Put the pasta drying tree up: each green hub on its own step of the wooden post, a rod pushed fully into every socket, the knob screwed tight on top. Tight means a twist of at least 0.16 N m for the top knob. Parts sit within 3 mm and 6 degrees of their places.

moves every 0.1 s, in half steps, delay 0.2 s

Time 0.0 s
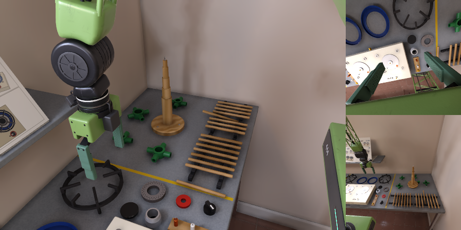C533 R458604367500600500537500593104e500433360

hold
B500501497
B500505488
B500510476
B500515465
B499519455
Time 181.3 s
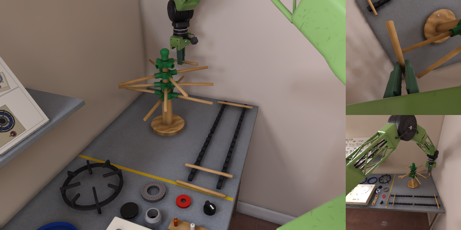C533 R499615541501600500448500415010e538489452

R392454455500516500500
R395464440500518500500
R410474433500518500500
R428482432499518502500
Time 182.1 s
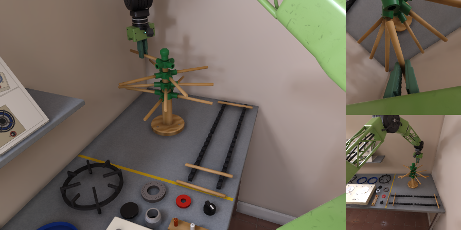C533 R465602519500600501430501428010e519480436

hold
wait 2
R503500500
R505500496499502502500
R507500493
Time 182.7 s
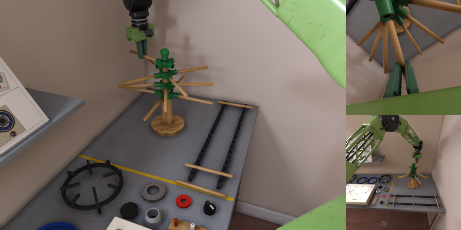C533 R465602518500600500430501428010e519479435

R507500493
R507500493
R509500491
R509500491
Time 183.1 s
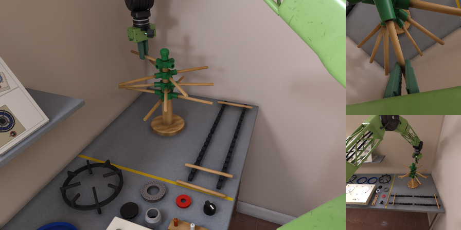C533 R467603517500600500430500429010e520477435

R507498493
R507500493
R507500490
R507500490
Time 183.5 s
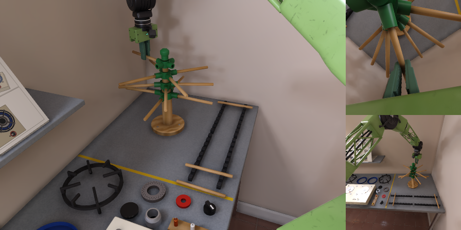C533 R469602515500600500430500429010e521475434

R507500493
R507500493
R509500491
hold
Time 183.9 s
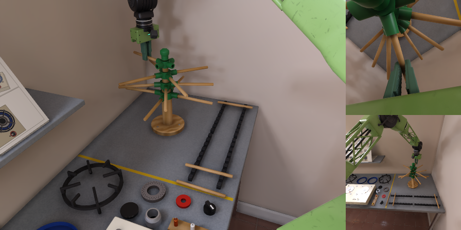C533 R470603514500600500430500429010e522473433

R502500497
R502500497
hold
R502500497500500500500
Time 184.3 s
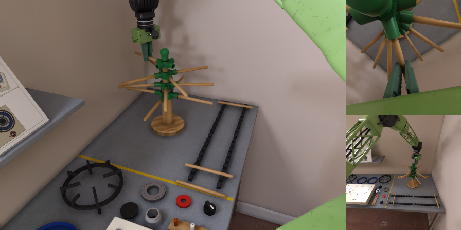C533 R471603513499600500430500429010e522473433

R500500500
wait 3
R501500498500500500510
hold
hold
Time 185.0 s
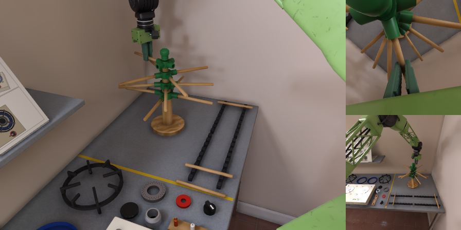C533 R471603513500600500430500429010e522473433

hold
R500492500
R501474498
R502462487500498500500
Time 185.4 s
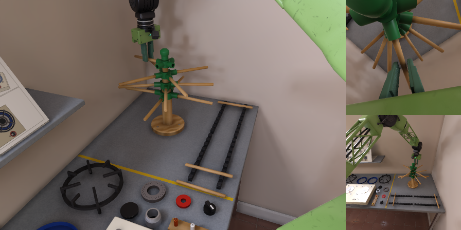C533 R471602513500600500430500429020e522472433

R503462461500494500500
R508466430500492500500
R512470400500488500500
R520482382500486500500
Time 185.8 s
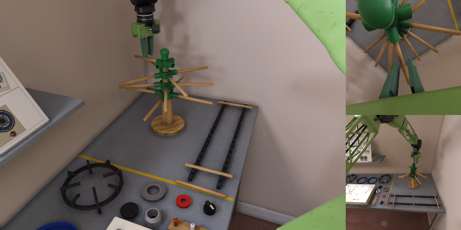C533 R472595507499600500432500427020e524462426

R527502377498486499500
R535520378498486499500
R542540385498488499500
R546554390498488499500
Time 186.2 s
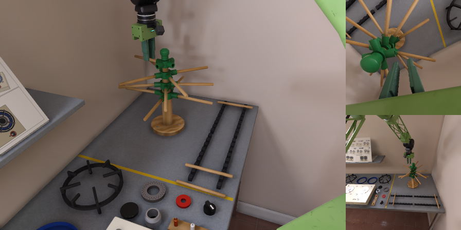C533 R477593481499600501440500420020e526447412

R549564400498488499500
R555572406500490500500
R559578414500492500500
R560582420498492499500
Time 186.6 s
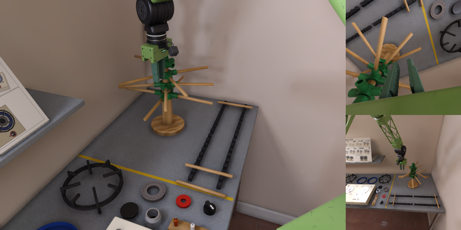C533 R488606457500600501448500415020e525444408

R562586426498490499500
R564588430498490499500
R566590434500492500500
R569592438500492500500
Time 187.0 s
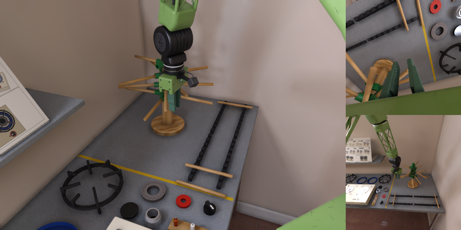C533 R502624440500600501454500411020e522452414

R571592442498492499500
R570592447498492499500
R562590454500494500500
R552580466500496500500
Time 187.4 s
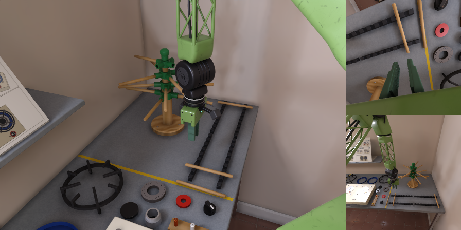C533 R517645426500600500459500409020e518469427

R528562481500496500500
R510542493
hold
R500504500
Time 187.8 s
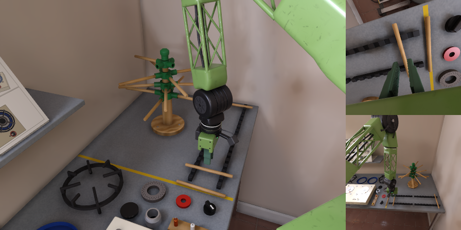C533 R526661420500600500463500407020e515485437

hold
R500500500
R500504500
R500518500
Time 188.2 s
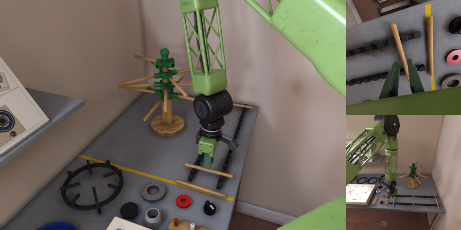C533 R526663420500600500463500407020e515485437

R500532500
R500536500
R500532500
R500526500
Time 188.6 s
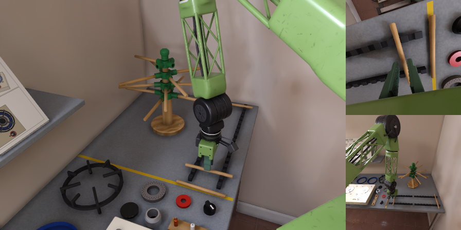C533 R526667420500600500463500407020e513492440

R500518500
hold
hold
R500500500
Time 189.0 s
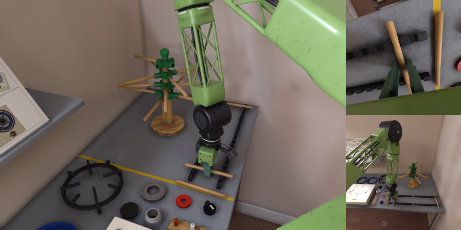C533 R526672420500600500463500407020e512497441

hold
R500500500500500500479
hold
hold
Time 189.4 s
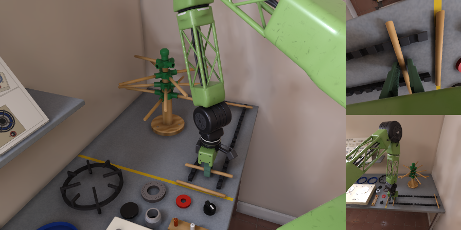C533 R526673420500600500463500407020e512497441

hold
hold
hold
R500492500
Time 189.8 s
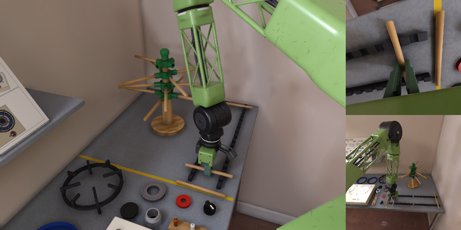C533 R526672420500600500463500407010e512497441

R500474500
R496458502500498500500
R484458508500492500500
R468456517498484499500
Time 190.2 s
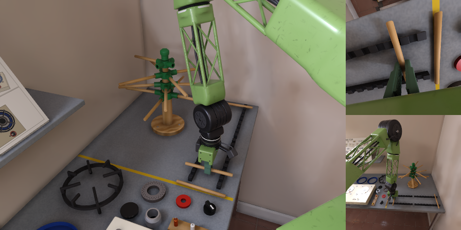C533 R526669420500600500463500407010e513491439

R450444526498476499500
R435430532500470500500
R427422534500466500500
R424420531500466500500
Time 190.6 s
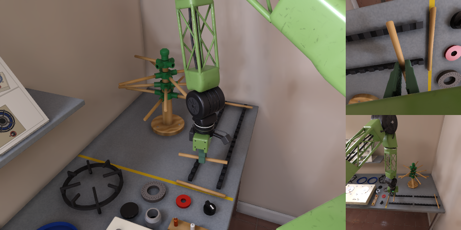C533 R518657424500600500477500403010e513476429

R423418529500466500500
R421418528500466500500
R420420526500466500500
R424422531500466500500
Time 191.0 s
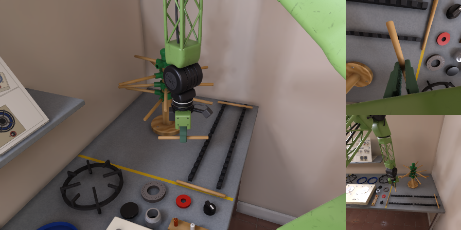C533 R500639431500600500504500400010e513460415

R430426546500464500500
R436434562500462500500
R441442576500462500500
R444446583502460501500
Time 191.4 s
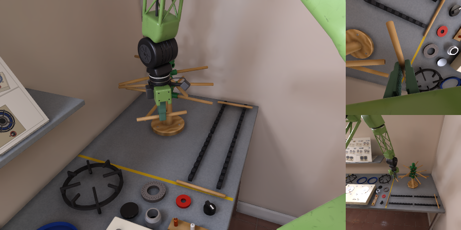C533 R484621440501600500531500405010e514451406

R447446585502460501500
R451450583500462500500
R457458575500464500500
R469466561502472501500
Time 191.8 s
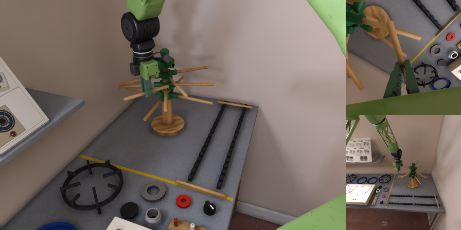C533 R471609458501600500558500419010e515452408

R486478544502484501500
R500492527502492501500
R503500512
hold
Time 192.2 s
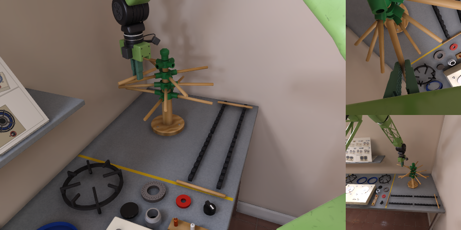C533 R466602470500600500572500431010e516453411

hold
R498500499
hold
hold
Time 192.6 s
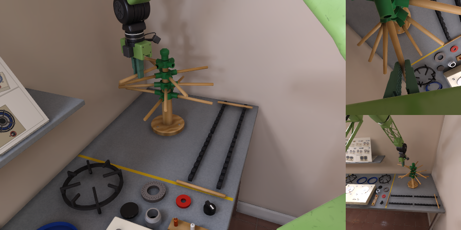C533 R466602471500600501572501431010e516453411

hold
R503500502
R508500506
R509500509498500499500
R507500507
R507500507
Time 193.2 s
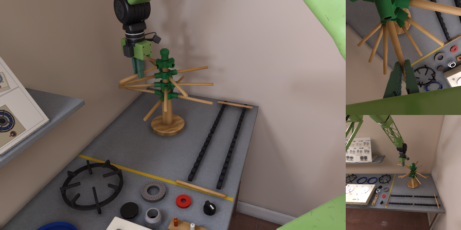C533 R467602472500600501572500431010e517454412

R509500509
R507500510
R506500509
R507498507499502502500
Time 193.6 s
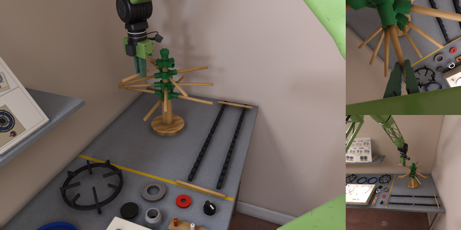C533 R469602473501600500572500431010e518454413

R507498507
R506500509
R506500509
R507500507
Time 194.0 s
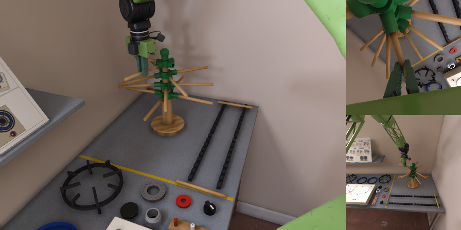C533 R470602475500600500572500430010e519454414

R507500507
R504500505
hold
hold
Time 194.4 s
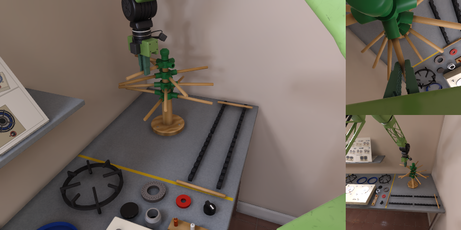C533 R471602477500600500572500430010e520454415

R500500500
hold
hold
hold
R500500500
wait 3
R500500500500500500510
hold
hold
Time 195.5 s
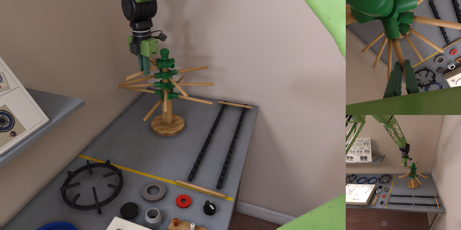C533 R471602477500600500572500430010e520454415

hold
R500496500
R502478501
R509462501500498500500
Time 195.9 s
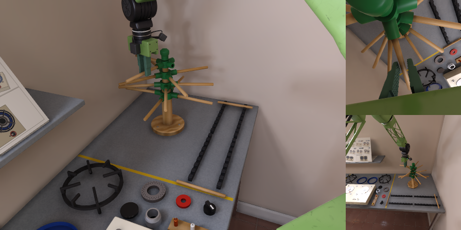C533 R471602477500600500572500430020e520454415

R529458501500486500500
R550466502500472500500
R575474502500460500500
R591484506498452499500
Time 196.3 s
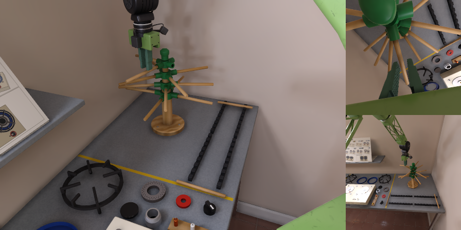C533 R476595477500600500577500436020e526448412

R600494515500448497500
R600506525500448497500
R598516531500452497500
R597526537500454497500
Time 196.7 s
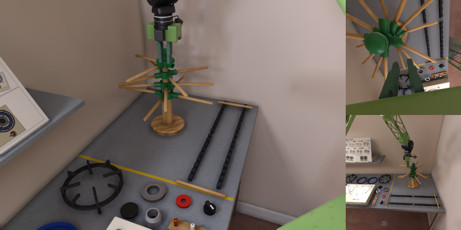C533 R496592479501600500595499469020e538443415

R594536545500454497500
R589542551500456497500
R585550556500458497500
R580556557500460497500
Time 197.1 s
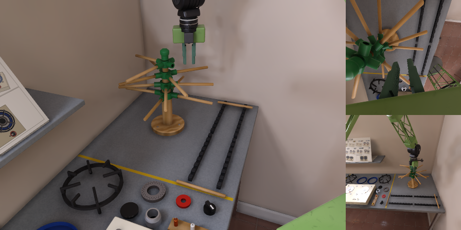C533 R517598489502600500600498505020e548446424

R577562557502462497500
R574566558502462497500
R571568558501462498500
R569570562501462498500
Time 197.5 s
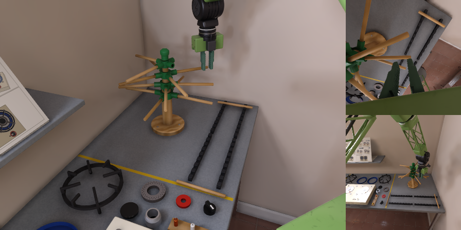C533 R535611501504600501594496535020e557457438

R567574558502462497500
R564576555504462498500
R560578553504460498500
R560580550504458498500
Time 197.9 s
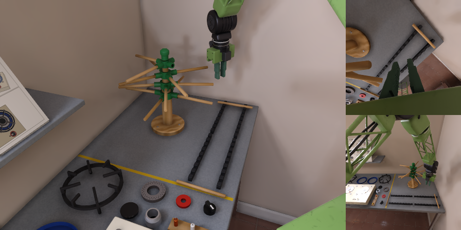C533 R550628515505600503579494561020e565471451

R558582546503456500500
R556582542503458500500
R550582533504462498500
R537578524504468498500
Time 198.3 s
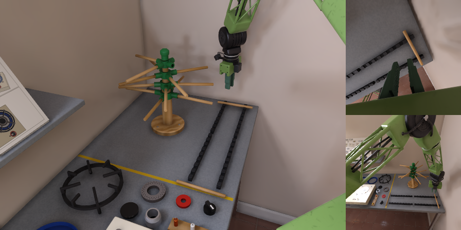C533 R564646526504600506555493583020e574487462

R521560512501482498500
R508540506500494500500
R502520501
hold
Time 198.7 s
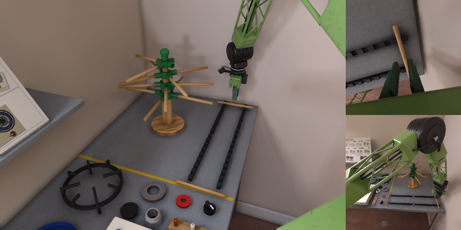C533 R571661530504600507537492592020e577499468

R500500500
hold
R500504500
R502516501
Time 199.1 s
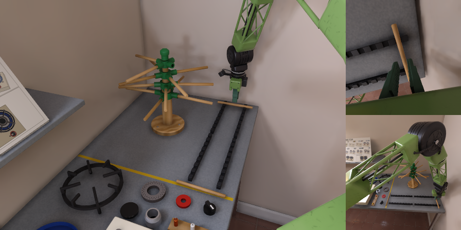C533 R571663530504600508537491592020e577499468

R502530504
R502536504
R500532503
R500526503
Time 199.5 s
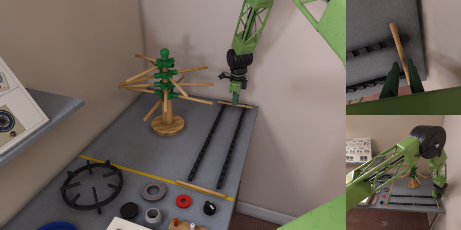C533 R571668531504600508537492592020e577504470

R502520501
R500510500
hold
hold
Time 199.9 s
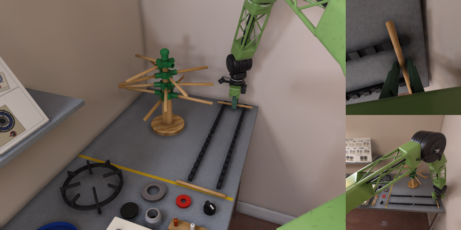C533 R571673531504600508538492592020e577508471

hold
R500500500502500501479
hold
hold
hold
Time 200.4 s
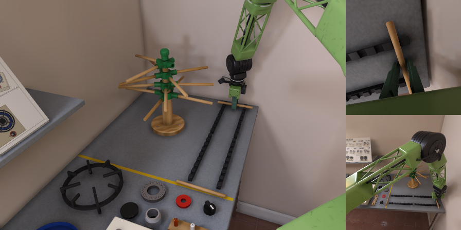C533 R571673531503600508537491592020e577508471

hold
hold
hold
hold
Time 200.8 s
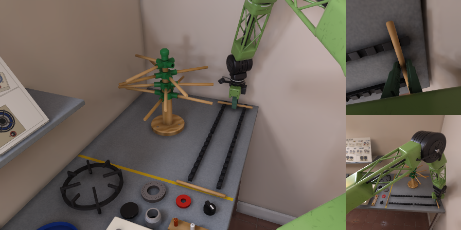C533 R571673531503600508538491592011e577508471

R500494500
R500478500
R498460499500498500500
R490456497500492500500
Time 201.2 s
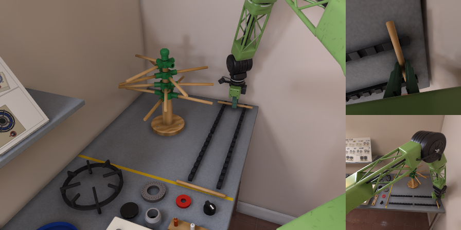C533 R571672531503600508537491592010e577506471

R475456497498486499500
R456444496498476499500
R441428493498466499500
R434420490497460500500
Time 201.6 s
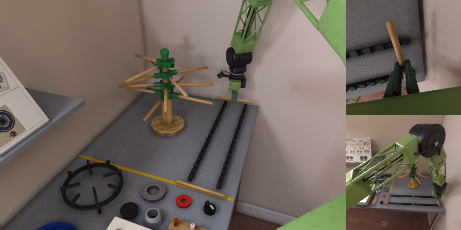C533 R567661531503600508530491595010e574497467

R431420490496460499500
R430418494496460499500
R429418496494458498500
R430418492492458497500
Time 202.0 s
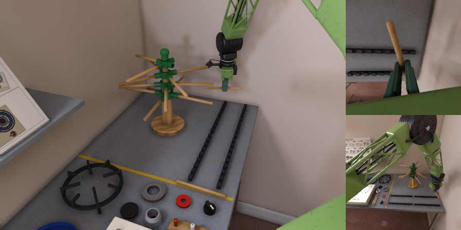C533 R552644529501600507500493600010e566484459

R429420489494458498500
R428422483497458498500
R430420482497458498500
R428422481497458498500
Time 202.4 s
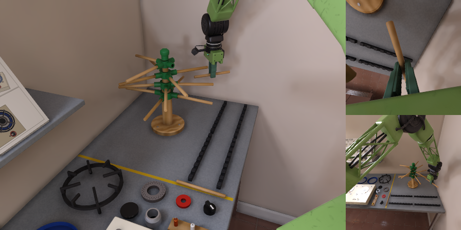C533 R537625527501600503467497594010e557474450

R431424480498460499500
R438432480498464499500
R447444482500470500500
R460466484500480500500
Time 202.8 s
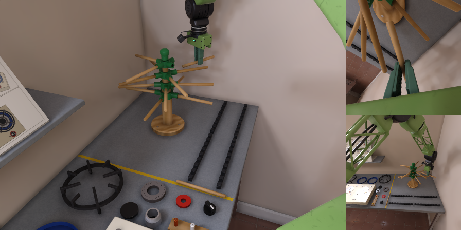C533 R521608522502600502439499579010e549465441

R475482487500490500500
R489494495
hold
hold
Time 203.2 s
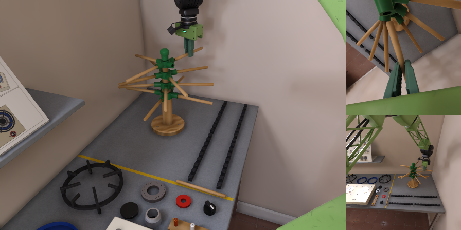C533 R513601519502600503429499571010e546461437

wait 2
R498500499
R495502497
R492502494497500500500
R491500491
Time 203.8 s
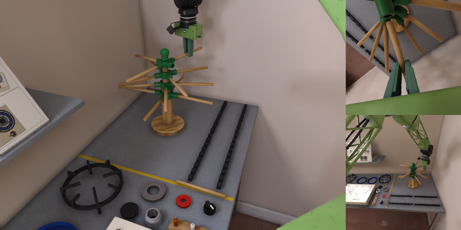C533 R513601518502600503430499571010e546461437

R491500491
R491500491
R490502493
R490502493
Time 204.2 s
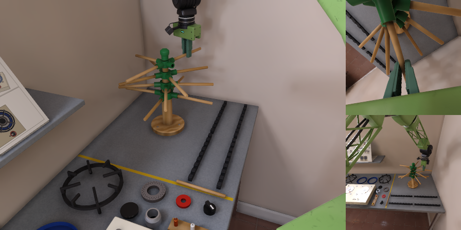C533 R511601517502600502430500571010e545461436

R491502491499498502500
R491502491498498503500
R492504494498498503500
R492504494498498503500
